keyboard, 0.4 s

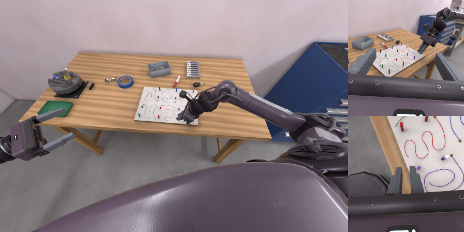R 30 560 366, -50 84 20, 38 0 93, 13. L -352 356 208, 78 7 62, 62 -1 -78, 110. Camera 660, 0 83 55, 100 0 0

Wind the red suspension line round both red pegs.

R> d1 L> d1 r1 s1
